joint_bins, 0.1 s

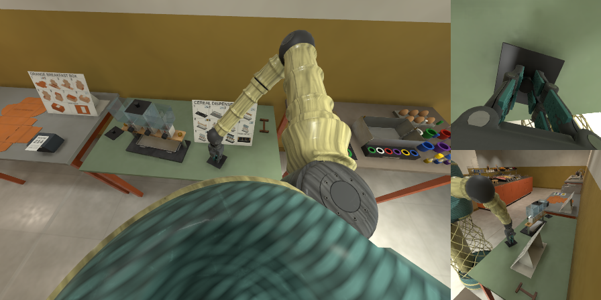R joints 99 45 33 119 -115 -43 -34, 539 -268 799, 2 0 -100, -90 -43 -1, 19. Torso joints 812. Base. Head -34 57. Camera 109 -41 1647, 45 -30 -84, -56 -83 0

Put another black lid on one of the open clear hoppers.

138 130 128 134 137 122 122 20 129 128 128 128 128 128
